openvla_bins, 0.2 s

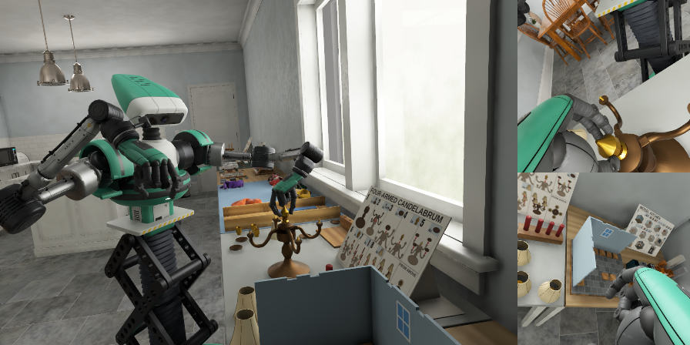R -230 53 765, 8 98 16, 92 -1 -39, 40, tips 15 9 117, 15 85 118, 6 43 74, -10 40 66, -22 39 59. L 89 134 1142, 8 98 15, 97 -11 20, 27, tips 15 -26 125, 24 -68 126, 6 -68 125, -10 -43 56, -22 -42 51. Base. Camera 538, -8 -98 -16

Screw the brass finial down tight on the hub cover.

128 128 128 128 128 128 108 128 128 128 128 128 128 128 128 128 128 128 128 128 128 128 128 128 128 128 128 128 93 129 130 128 128 125 128 128 125 128 128 128 129 128 128 128 128 128 128
